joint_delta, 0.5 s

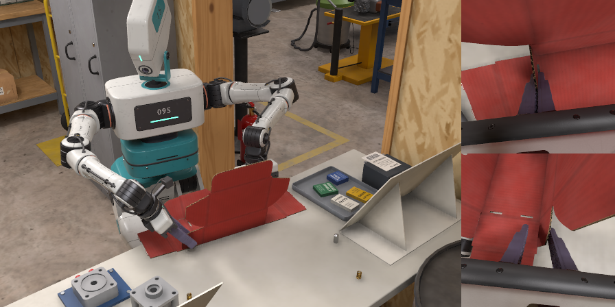R joints 95 20 -98 43 133 -81 -73, 609 -83 856, -8 58 -81, 100 6 -6, 40. L joints 108 30 -108 82 103 -80 50, 551 168 836, 9 0 -100, 3 -100 1, 2. Torso joints 212. Base. Camera 1782 -432 1812, -81 34 -49, 39 92 -2

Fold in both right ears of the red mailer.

R497492501486499499496480 L482493493486500506486498 T499 B500500500
